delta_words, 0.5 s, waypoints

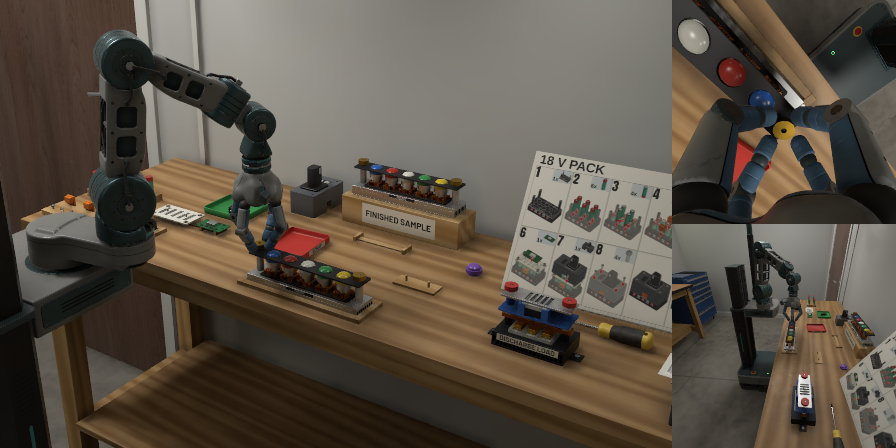R -164 781 1710, 0 100 0, -86 0 52, 30, tips 0 -24 157, 24 0 157, 0 25 157, -25 0 158. Base. Camera 875, 0 40 92, 100 0 0

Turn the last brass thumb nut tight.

R down 1 ccw 29 close 23t500507499i492500498m500492499r510500498 B500500500
